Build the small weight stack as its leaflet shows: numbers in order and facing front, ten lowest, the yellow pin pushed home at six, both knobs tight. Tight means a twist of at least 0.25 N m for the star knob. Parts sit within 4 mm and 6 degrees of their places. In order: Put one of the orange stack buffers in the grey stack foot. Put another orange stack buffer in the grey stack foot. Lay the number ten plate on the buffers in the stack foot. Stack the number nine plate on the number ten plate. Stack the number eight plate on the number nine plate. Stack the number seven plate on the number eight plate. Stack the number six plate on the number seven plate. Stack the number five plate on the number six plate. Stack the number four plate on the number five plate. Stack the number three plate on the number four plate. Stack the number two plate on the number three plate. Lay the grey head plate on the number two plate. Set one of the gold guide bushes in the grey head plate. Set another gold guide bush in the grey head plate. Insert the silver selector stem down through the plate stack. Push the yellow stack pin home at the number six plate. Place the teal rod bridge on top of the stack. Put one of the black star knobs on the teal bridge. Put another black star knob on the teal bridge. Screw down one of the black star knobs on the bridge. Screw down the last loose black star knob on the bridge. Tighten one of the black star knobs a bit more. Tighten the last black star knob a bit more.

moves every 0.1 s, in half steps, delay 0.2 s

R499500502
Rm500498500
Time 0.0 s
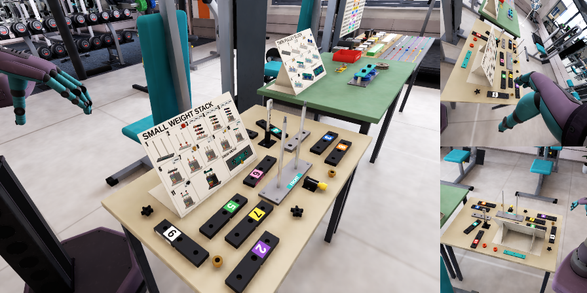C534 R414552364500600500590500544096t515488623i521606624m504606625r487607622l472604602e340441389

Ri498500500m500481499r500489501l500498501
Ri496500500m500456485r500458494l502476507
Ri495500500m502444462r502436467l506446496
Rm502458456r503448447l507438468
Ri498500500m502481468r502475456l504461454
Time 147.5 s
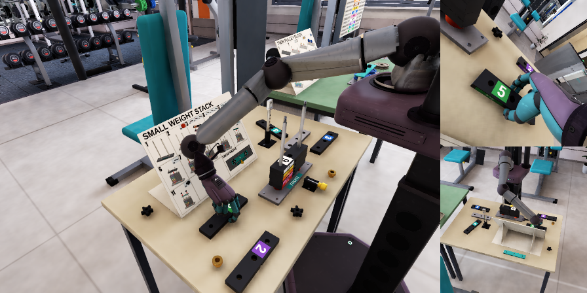C534 R494657387495599488577496436046t515516624i524577625m506577625r490540566l479539560e540566449

Rt500499500i500499500m501500500
Rt501515497i499493499m500494498r500500499l500500499
Rt502531492i499486497m500487496r500500497l500500497
Rt504542485i498479495m499480493l501500497
R502496499t504540486i498479494r500500497
R502492499t504541485i498477494m499478493r500500497l501501498
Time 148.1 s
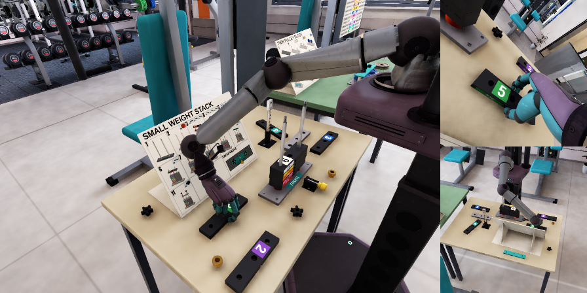C534 R494657387495599488577496436040t515519624i524574625m507575625r490540564l479539557e540566449

R504482499l501501498
R504472501m499479492r500500497l500500498
R502460501t504542484r500500497l500500498
R502452501
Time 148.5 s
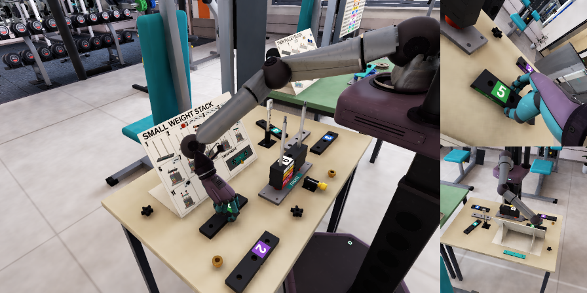C534 R494656387495599489577496436040t515519625i524573625m507573626r490540561l479540555e540565449

R502450499i497479494m499480492r500501497l500501498
R502458501
R502472499
R502484501r500501499l500501499e503502503
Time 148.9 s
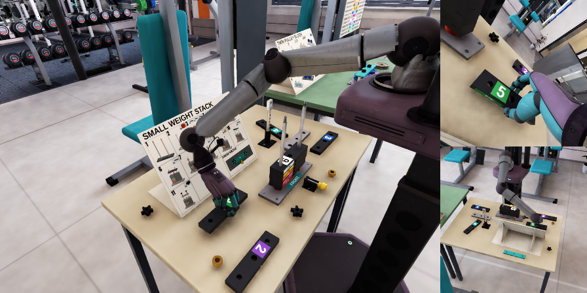C534 R494649387495599488577496436040t515519624i523573625m507573625r490540557l478541552e540561452

Re502506501
hold
Rr499501499
hold
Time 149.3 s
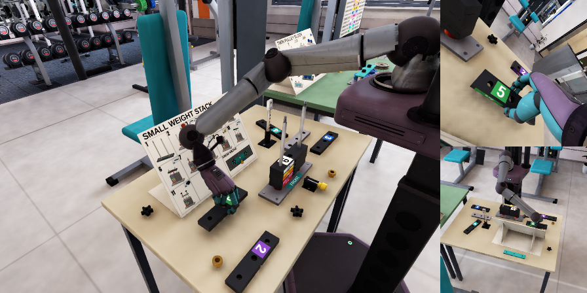C534 R494648387495599488577496436040t515519624i523573625m507573625r490541557l478542551e541562452

R504490501499504502500
R505486504499508502500
R507476510500518500500
R508464515500530500500
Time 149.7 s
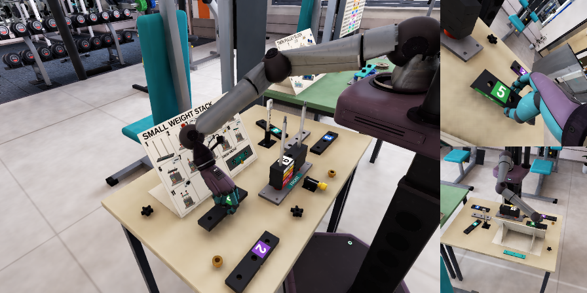C534 R494648387494599488575497435040t515519624i523573625m507573625r490542556l478542551e541562453

R510452522500542500500
R512444524500552500500
R513438527500558500500
R515436529500562500500
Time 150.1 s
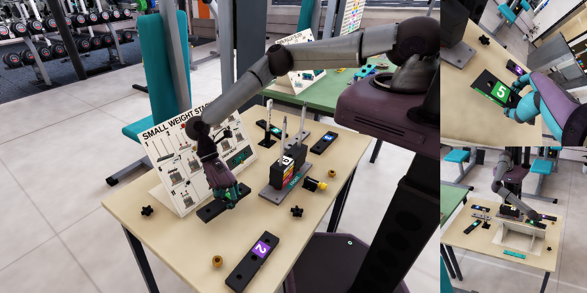C534 R495642391492599490560497420040t515519624i523573625m507573625r490542556l478542551e546557463

R515436529500562500500e558456573
R515436529500562500500e560452567
R513434529498562499500e554442557
R515434529498564499500e552428550
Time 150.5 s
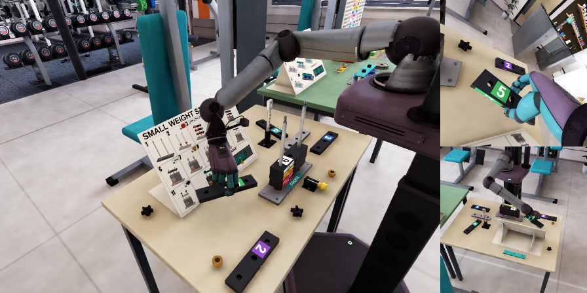C534 R497632396489599494527497404040t515519624i523573625m506573625r490542556l478542551e556550476

R514436531498564499500
R514436531500562500500
R514438531500562500500
R516440532500562500500
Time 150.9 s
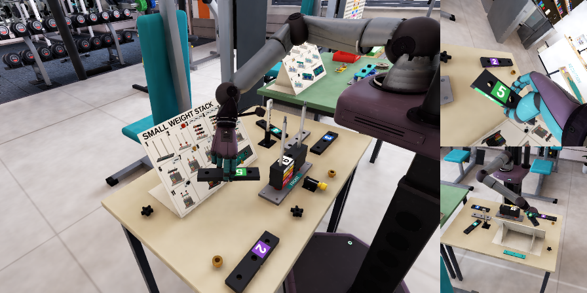C534 R499622401488599498490497401040t515519624i523573625m506573625r490542556l478542551e565536484

R517442536500562500500
R516442538500562500500
R516444538500562500500
R516446538500562500500
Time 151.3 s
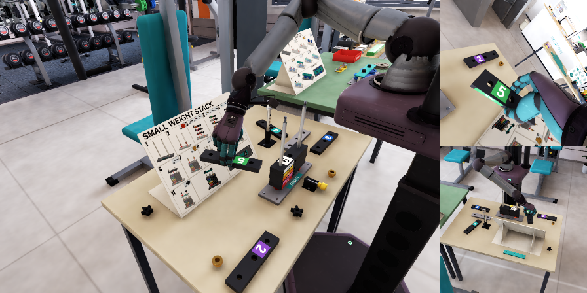C534 R501614407488599502455497411040t515519624i523573625m506573625r490542556l478542551e570513482

R518446540500562500500
R515444542500564500500
R515444542499564502500
R513442543501564502500
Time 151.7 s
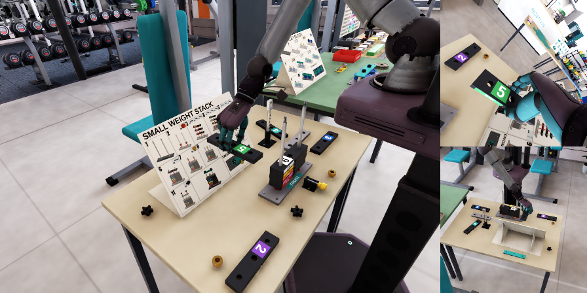C534 R504606414491599506426497432040t515519624i523573625m506573625r490542556l478542551e570485463

R513442543501564502500
R515442544502562501500
R515444542502562501500
R515446542502562501500
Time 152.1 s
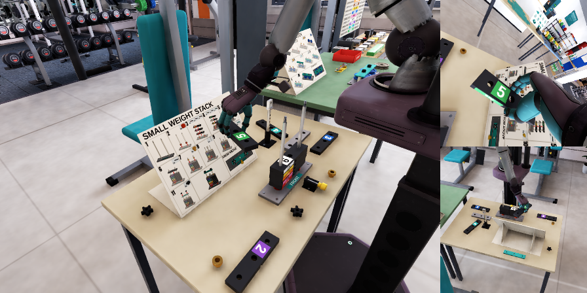C534 R506598421493599509407496464040t515519624i523573625m506573625r490542556l478542551e573468440

R515446542502562501500
R515444542502562501500
R515446542502560501500
R514450537502556501500
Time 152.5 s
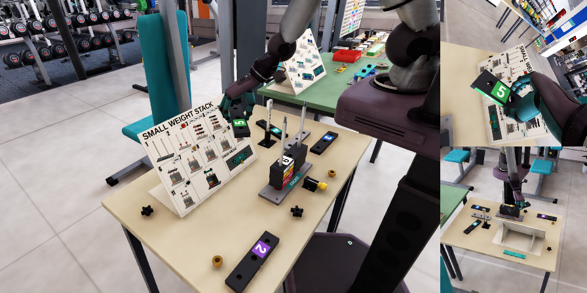C534 R508590428496599511400496500040t515519624i523573625m506573625r490542556l478542551e578461421

R513454535501552498500
R512458532501548498500
R512458530501546498500
R512460530502546501500
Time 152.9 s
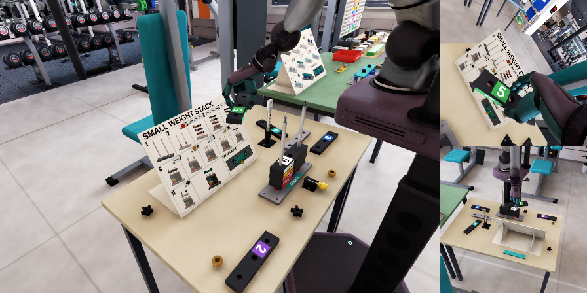C534 R511583435500599511405497532040t515519624i523573625m506573625r490542556l478542551e583459403

R510456532502546501500
R508456529502542501500e492556360
R506462523502534501500e491552387
R504472516502522501500e490542420
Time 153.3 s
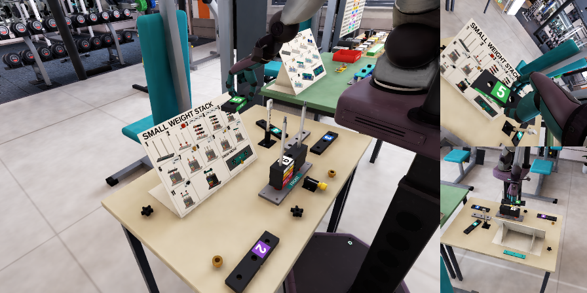C534 R512577440503599510417497556040t515519624i523573625m506573625r490542556l478542551e583464381

R504482509502512501500e494528457
Re496516478
hold
hold
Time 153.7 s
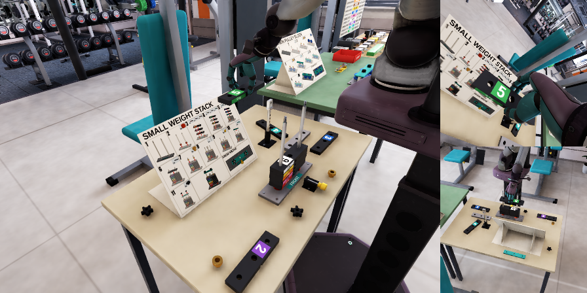C534 R513574442504599510423496564040t515519624i523573625m506573625r490542556l478542551e582469371

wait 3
R504494499
hold
hold
R504494501
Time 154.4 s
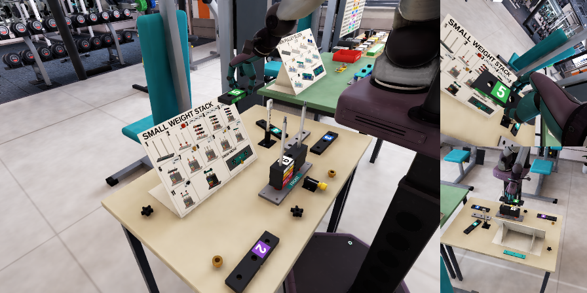C534 R513575442504599511423496564040t515519624i523573625m506573625r490542556l478542551e582469371

hold
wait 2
B498499500
B491495500
B479487500
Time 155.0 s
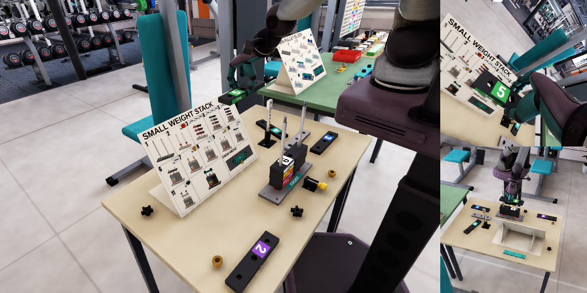C534 R513575442504599511423496564040t515519624i523573625m506573625r490542556l478542551e582469371

B466479500
B456474500
R507492498 B451471500
B450470500
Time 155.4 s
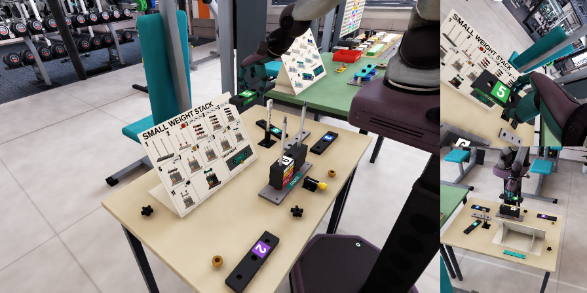C534 R527575437504599511423496564040t515519624i523573625m506573625r490542556l478542551e597469366

B453471500
B460476500
B471482500
B483490500
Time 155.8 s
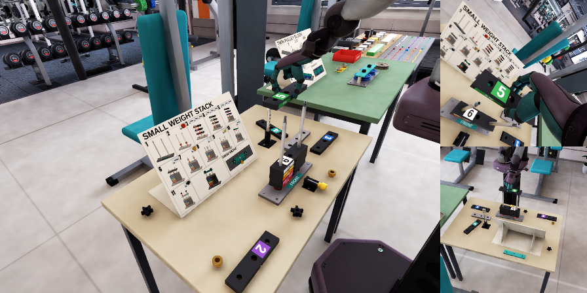C534 R550575429504599511423496564040t515519624i523573625m506573625r490542556l478542551e618469358

hold
hold
hold
hold
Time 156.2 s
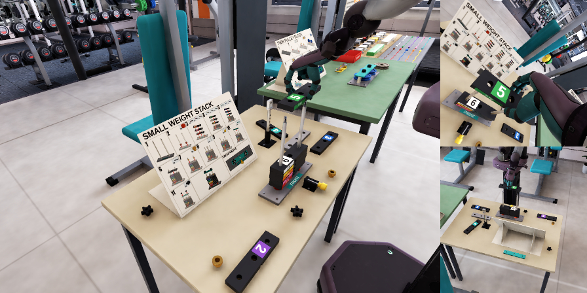C534 R554575427504599511423496564040t515519624i523573625m506573625r490542556l478542551e623470356

hold
hold
hold
hold
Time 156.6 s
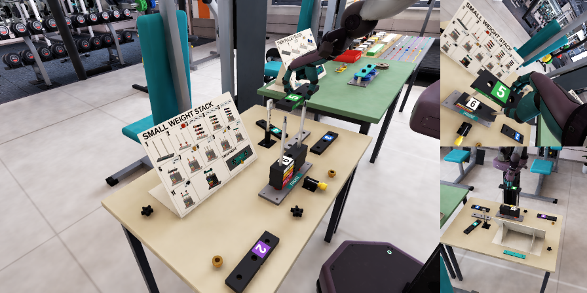C534 R554575427504599511423496564040t515519624i523573625m506573625r490542556l478542551e623469357

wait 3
R502496501
R502502501
R499512502
R499520502i499480495m499479492r500501500
